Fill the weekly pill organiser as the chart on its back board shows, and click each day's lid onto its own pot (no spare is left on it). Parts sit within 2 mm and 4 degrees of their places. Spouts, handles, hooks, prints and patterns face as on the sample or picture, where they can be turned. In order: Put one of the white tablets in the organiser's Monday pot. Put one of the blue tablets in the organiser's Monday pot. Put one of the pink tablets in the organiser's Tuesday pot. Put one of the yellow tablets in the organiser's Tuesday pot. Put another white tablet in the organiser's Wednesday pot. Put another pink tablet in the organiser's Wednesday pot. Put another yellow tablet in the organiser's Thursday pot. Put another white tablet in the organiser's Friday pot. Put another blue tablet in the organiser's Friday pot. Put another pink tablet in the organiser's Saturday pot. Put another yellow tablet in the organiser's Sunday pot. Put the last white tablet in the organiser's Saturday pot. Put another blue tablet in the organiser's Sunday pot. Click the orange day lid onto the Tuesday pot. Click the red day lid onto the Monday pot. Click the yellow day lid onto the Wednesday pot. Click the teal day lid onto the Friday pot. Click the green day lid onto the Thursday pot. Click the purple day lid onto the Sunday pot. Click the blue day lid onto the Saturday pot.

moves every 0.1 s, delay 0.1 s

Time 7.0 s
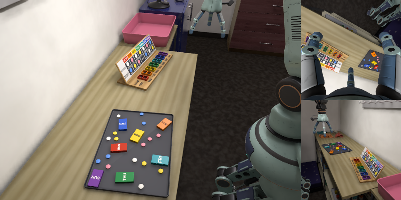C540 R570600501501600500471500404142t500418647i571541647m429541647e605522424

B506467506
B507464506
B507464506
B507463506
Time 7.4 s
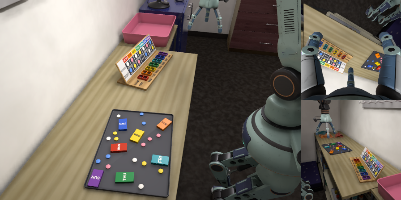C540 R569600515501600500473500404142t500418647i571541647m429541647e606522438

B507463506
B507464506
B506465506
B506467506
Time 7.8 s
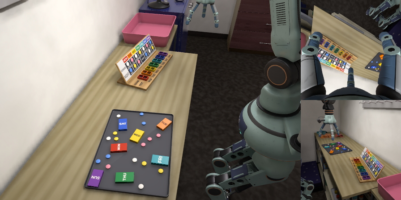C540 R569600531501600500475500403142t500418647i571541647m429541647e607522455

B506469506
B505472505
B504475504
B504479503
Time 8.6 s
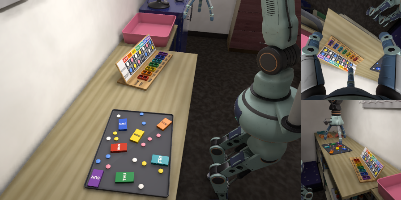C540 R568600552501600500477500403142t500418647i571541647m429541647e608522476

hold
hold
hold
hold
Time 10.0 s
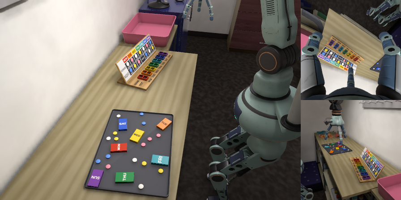C540 R567600553501600500478500403142t500418647i571541647m429541647e608522477

R495504486t500512500i490494500m510494500
R492505478i490494500m510494500
R490507472500499500500t500510499i491495499m509495499
R488510464t500507499i491495499m509495499
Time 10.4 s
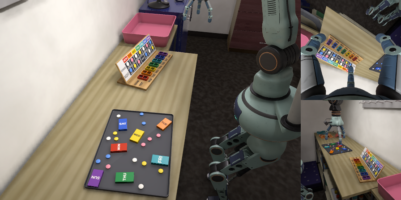C540 R565602547501600500478500403128t500428647i562536647m438536647e608521474

R485512457t500506500i490495500m510495500
R483513453500499500500t500506500i489494500m511494500
R483513451t500506500i489494500m511494500
R483513450499499501500t500507500i490494500m510494500
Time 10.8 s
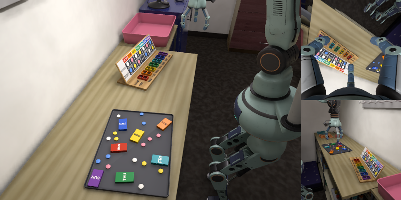C540 R559607529501600501479501402105t500436647i551530647m449530647e611518465

R483514450499499501500t500508500i490494499m510494499
R483514451499499500500t500508500i490494495m510494495
R482514451499499500500t500509500i490494491m510494491
R482514451t500509500i488493487m512493487
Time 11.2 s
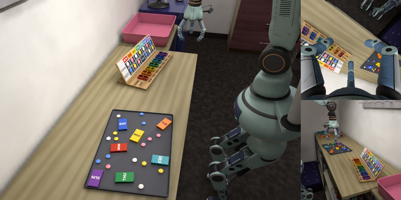C540 R552613507501600501480501402080t500445646i539522645m461522645e615517458

R483515450499499501500t500512496i489494491m511494491
R483515450t500512492i490494495m510494495
R483514451499499500500t500512489i491495498m509495498
R482514452t500513490i495497499m505497499
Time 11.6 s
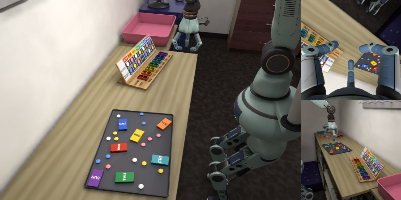C540 R544620486500600501481501402049t500460643i525515633m475515633e615517456

R482515450499499500500t500510494i495497500m505497500
R482515451t500507497i496497500m504497500
R483515452499499501500t500505499
R482516451t500504500
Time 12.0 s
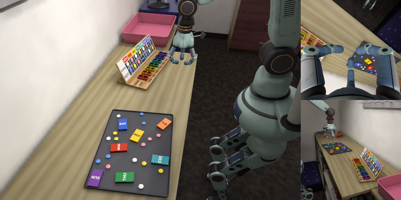C540 R536626464501600501483501401030t500473633i518511633m482511633e610518456

R482516451499499500500t500504500
R482516451t500503499i498499499m502499499
R483516452498499500500t500506497i493496496m507496496
R482516451t500502499i498499499m502499499
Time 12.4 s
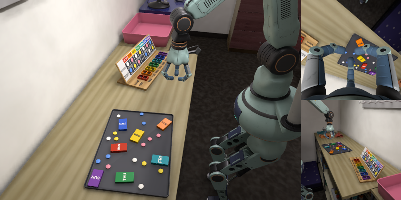C540 R529633443501600501484501401023t500478633i516509632m484509632e599521452

R482516451499499501500t500505498i495497497m506497497
R482517451t500501502i504502502m496502502
R482516452499499500500
R482517452499499500500
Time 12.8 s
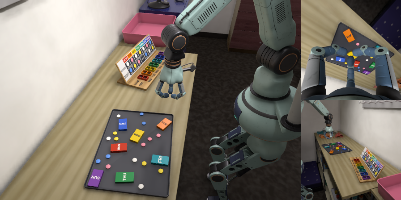C540 R521640421500600501486501401013t500482631i512507630m488507630e588527444

R482518451
R483517452499499501500
R483517452
R483519452499499500500
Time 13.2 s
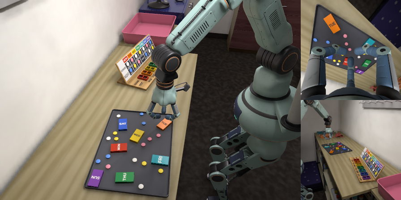C540 R513647400500600500487500401020t500482633i516509632m484509632e577536433

R483519453500499500500
R483520453500499501500
R483521452499499501500
R483522453
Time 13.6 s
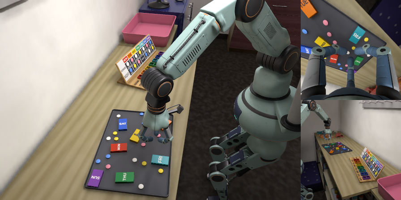C540 R506656379500600501488501401021t500482633i516509632m484509632e568549420

R483522455499499501500
R485522458
R487522463
R490521471499499500500
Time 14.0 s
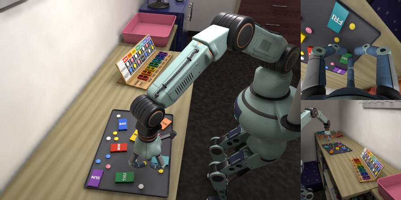C540 R499665359500600501490501401021t500482633i516509632m484509632e561567407

R492519480
R495515489
R498511494
R499506497
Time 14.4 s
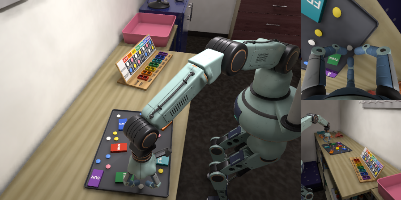C540 R495674349501600500490500400021t500482633i516509632m484509632e559581400

hold
hold
hold
R496505503
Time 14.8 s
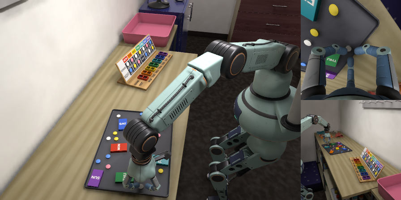C540 R495675348500600500491500400021t500482633i516509632m484509632e559583400

R494510505
R495513504
R498512501
R500509500
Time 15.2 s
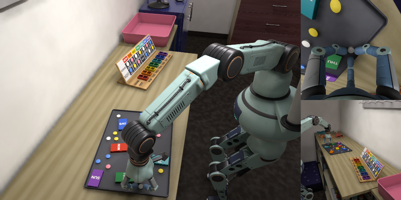C540 R493679350500600500491500400021t500482633i516509632m484509632e557586400

R500505500
hold
R500501500
Rt500506500i496498501m504498501
hold
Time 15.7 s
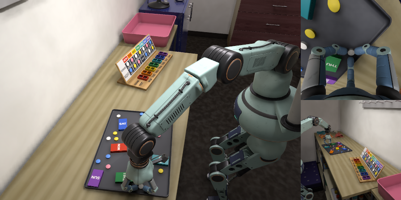C540 R493681350500600500491500400021t500482633i516509632m484509632e557587400

Rt500505500i496498500m504498500
Rm505497500
Rt500500499m501500499
Rt500502498i496498497m504498497
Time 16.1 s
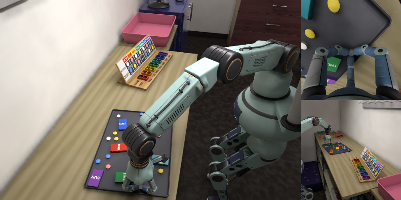C540 R493681350500600500491500400012t500487633i513507633m487507633e557587400

hold
R500497501
R500492503
R500488508
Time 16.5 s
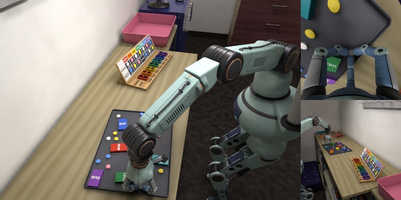C540 R493681350500600500491500400012t500487632i513507633m488507633e557587400

R499485514
R499483523
R499482533
R499483543
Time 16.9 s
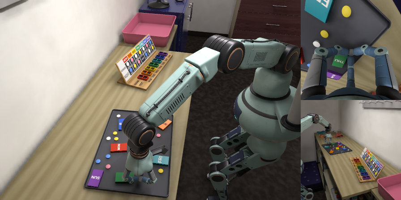C540 R493675356500600500491500400012t500487632i513507633m488507633e557578404

R499485549t500503498m504497497
R498487553501500500500i495498497
R498489553
R498491553
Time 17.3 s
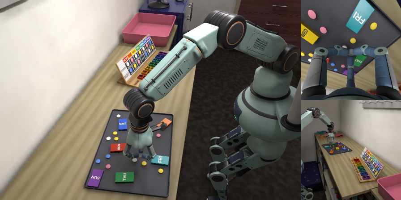C540 R493668377500600500491500400012t500487632i513507633m487507633e558564416

R498493553
R498494553
R499494553
R499495553
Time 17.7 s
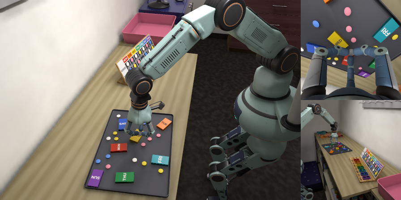C540 R492665400500600500491500400012t500487632i513507633m487507633e559555429

R498496553
R498497552
R498498553
R498498554
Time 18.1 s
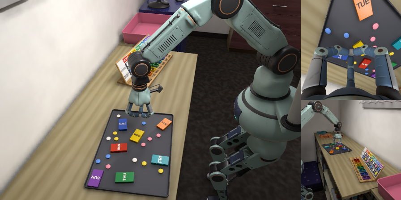C540 R491663424500600500491500400012t500487632i513507633m487507633e560550441

R498499553
R498499553
R499500554
R499501555
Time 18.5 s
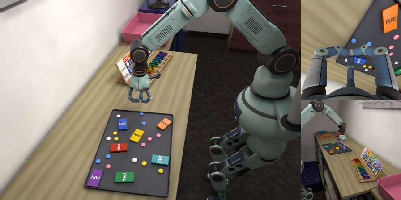C540 R491662447500600500491500400012t500487632i513507633m487507633e561548452

R498501553
R498502553
R498503553
R498504553
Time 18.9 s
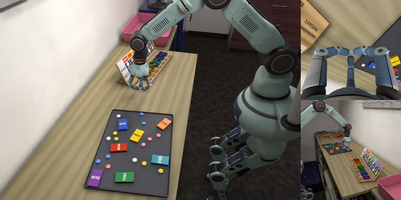C540 R490663472500600500491500400012t500487632i513507633m487507633e560550462

R498505553
R499507554
R499508551
R498510546
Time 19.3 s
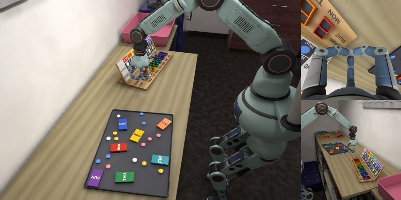C540 R490665495501600499491500400012t500487632i513507633m487507633e559555474

R498511539
R499512529501500501500
R499512520
R500511512
